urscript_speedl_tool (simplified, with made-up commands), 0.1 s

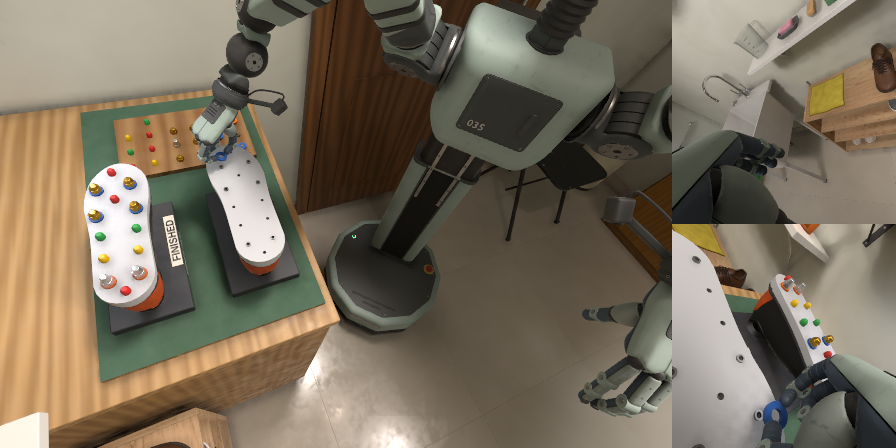R -153 538 469, 1 100 0, -68 0 -74, 8, tips 15 24 91, 15 53 92, 5 37 55, -8 35 49. L 350 358 75, 0 100 0, 38 0 92, 81, tips 13 10 103, 18 -89 104, 3 -89 105, -11 -90 102. Base. Camera 737, 13 84 52, 99 -15 0

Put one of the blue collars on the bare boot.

right: speedl(in_tool([-0.002, 0.003, 0.043, 0.00, 0.00, 0.00]), a=5)
right: rq_move(255)
right: set_thumb([0.000, 0.000, 0.000])
right: set_index([0.000, 0.000, 0.000])
right: set_middle([0.000, 0.000, 0.000])
right: set_ring([0.000, 0.000, 0.000])
left: speedl(in_tool([0.004, 0.004, -0.002, 0.00, 0.00, 0.00]), a=5)
left: rq_move(0)
left: set_thumb([0.000, 0.000, 0.000])
left: set_index([0.000, 0.000, 0.000])
left: set_middle([0.000, 0.000, 0.000])
left: set_ring([0.000, 0.000, 0.000])
set_base([0.000, 0.000, 0.00])
